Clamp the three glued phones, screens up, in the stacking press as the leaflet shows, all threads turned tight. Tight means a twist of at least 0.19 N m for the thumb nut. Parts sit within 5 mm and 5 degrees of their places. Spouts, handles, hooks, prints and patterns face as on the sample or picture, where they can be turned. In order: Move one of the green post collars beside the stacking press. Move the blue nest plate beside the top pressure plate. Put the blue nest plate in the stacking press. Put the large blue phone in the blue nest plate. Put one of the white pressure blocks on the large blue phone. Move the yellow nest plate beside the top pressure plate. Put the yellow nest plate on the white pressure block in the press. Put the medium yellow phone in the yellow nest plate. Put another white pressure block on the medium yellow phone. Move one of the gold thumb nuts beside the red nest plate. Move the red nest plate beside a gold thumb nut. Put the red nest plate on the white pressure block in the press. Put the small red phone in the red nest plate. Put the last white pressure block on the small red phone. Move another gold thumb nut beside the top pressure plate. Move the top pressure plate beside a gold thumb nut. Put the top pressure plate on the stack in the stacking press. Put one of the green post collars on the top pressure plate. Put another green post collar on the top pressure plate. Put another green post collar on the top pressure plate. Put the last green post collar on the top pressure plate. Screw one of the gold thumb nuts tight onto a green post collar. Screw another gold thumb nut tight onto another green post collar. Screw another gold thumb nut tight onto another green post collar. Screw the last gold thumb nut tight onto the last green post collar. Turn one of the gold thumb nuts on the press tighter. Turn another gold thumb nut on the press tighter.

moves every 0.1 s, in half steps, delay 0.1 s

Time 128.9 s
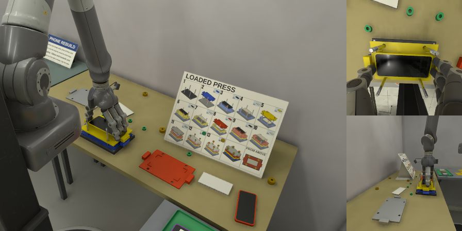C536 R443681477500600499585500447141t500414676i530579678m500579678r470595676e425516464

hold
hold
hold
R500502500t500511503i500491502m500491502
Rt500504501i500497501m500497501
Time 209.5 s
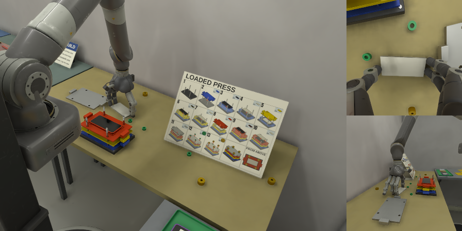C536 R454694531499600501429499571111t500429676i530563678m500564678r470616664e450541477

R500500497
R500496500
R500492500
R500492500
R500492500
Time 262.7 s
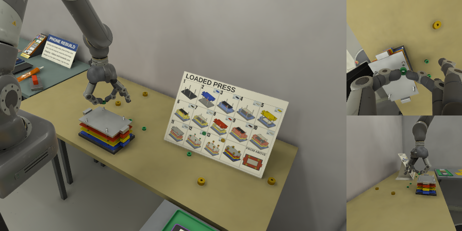C536 R440666497501600500582499557009t500481659i530595676m500513660r470595676e414516444

R498520506
R498524503
R499520502
R500514500
R500510500
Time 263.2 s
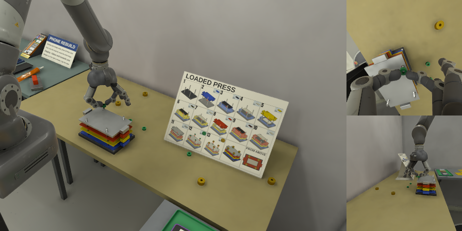C536 R440671498501600500582499557009t500481659i530595676m500513660r470595676e415520447

R498506499
R500502500
hold
R500500500
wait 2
R500506500
R501512498
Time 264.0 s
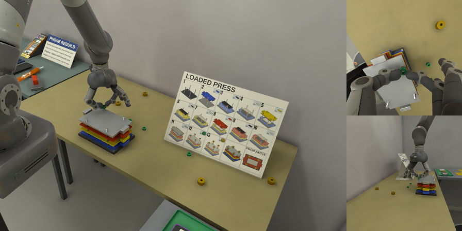C536 R440672498501600501582499557009t500481659i530595676m500513660r470595676e415521448

R500514500
R500512500
hold
hold
R500500500
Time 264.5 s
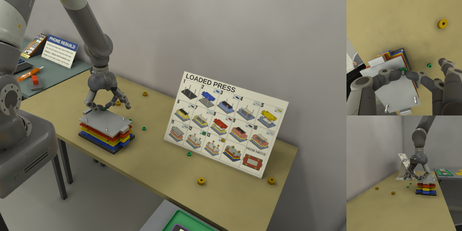C536 R440675498501600500582499557009t500481659i530595676m500513660r470595676e416522450

hold
Rt500507496m500488494
Rt500503499m500496498
Rt500499500m500501500
Rt500498500m500502500
Rt500496500m500504500
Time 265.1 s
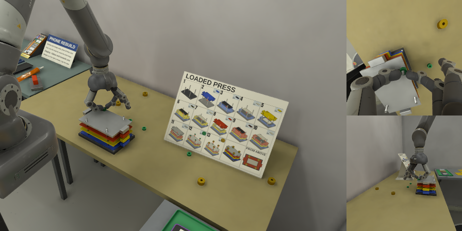C536 R440675498501600501582499557010t500480659i530595676m500514660r470595676e416522450

Rt500493500i500508496m500509500r500508496
Rt500496500i500517491r500516491
Rt500498499i500522486r500517490
Rr500516490
Ri500513490r500512492
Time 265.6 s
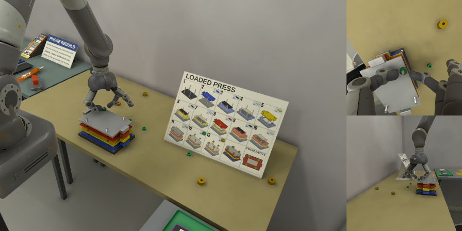C536 R440675498501600501582499557024t500475658i530615664m500523661r470613666e416522450

Ri500509493r500510493
Rr500507494
hold
Ri500501499
hold
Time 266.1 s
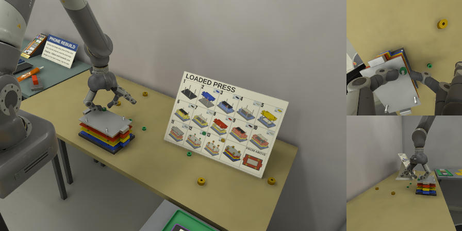C536 R440675498501600501582499557024t500475658i530624657m500523661r470624657e416522450

R500498500r500501499
R500490500
R501478498
R503458500
R506446502t500498500m500502499
R513454506500502500500
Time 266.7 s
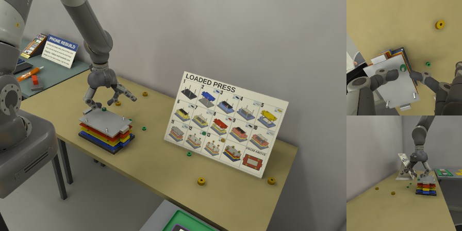C536 R440668498501600501582499557024t500475658i530624657m500523661r470625657e415517445

R520472509500504500500
R533496516500506500500
R546518522500508500500
R561536528500510500500
R572550533500512500500
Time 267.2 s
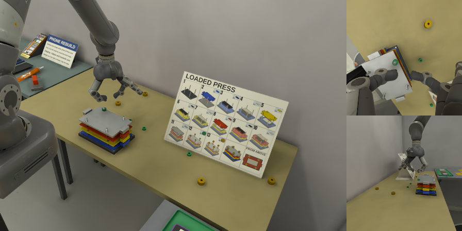C536 R447665501501600501585499553028t500473658i530624657m500525660r470625657e417519446

R570564532500514500500
R561574528501514498500
R542574517501510498500
R523566506501506498500
R509548501
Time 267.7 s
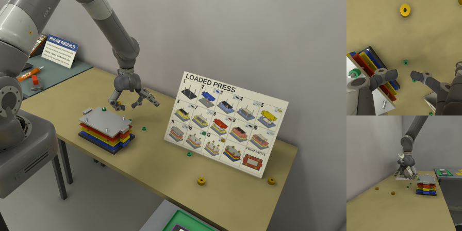C536 R465684509501600499591500542028t500473658i530624657m500525660r470625657e429539459

R503528500
R500512500503500500500
R500506500
hold
R500500500
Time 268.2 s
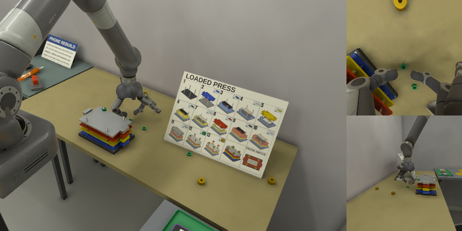C536 R465690509501600501591499542028t500473658i530624657m500525660r470625657e431541460

hold
hold
R500508500
R500516500
R500524500
R500528500
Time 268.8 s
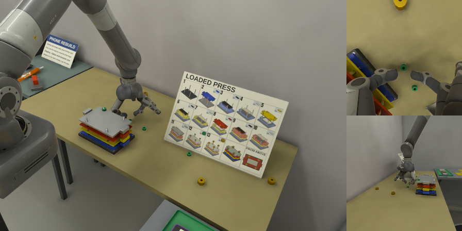C536 R465692509501600501591499542028t500473658i530624657m500525660r470625657e431543461

R500526500
R500518500
hold
hold
hold
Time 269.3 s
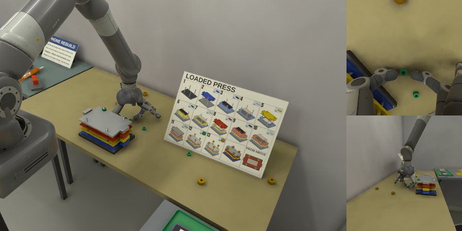C536 R465697509501600501591499542028t500473658i530624657m500525660r470625657e432546463

Rt500506500m500496500
hold
Rm500496500
Rt500503500m500496500
Rt500502500m500496500
Rt500503500m500496500
